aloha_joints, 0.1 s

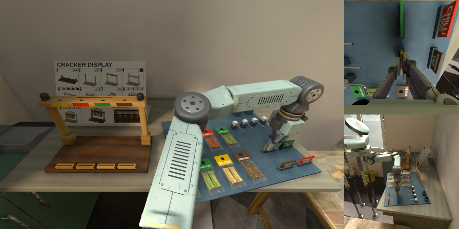R joints 27 105 91 74 75 93 -4, 484 -547 45, 0 -1 -100, -99 13 0, 4. Torso joints 608. Base. Head -20 36. Camera 238 -30 494, 76 -28 -59, -34 -94 0
[0.464, 1.838, 1.587, 1.297, 1.307, 1.621, -0.063, 0.03, 0.608, 0.000, 0.000, 0.000, -0.349, 0.628]

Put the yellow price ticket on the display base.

[0.466, 1.854, 1.576, 1.287, 1.295, 1.637, -0.058, 0.00, 0.608, 0.000, 0.000, 0.000, -0.352, 0.628]
